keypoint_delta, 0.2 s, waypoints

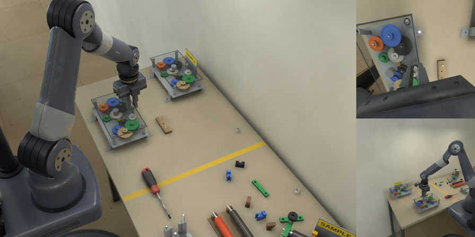R -176 997 1098, 0 100 -1, 83 1 56, 16. Base. Camera 1907, 0 70 72, 100 1 0

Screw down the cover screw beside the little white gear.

R500500501513499487487499510 B500500500
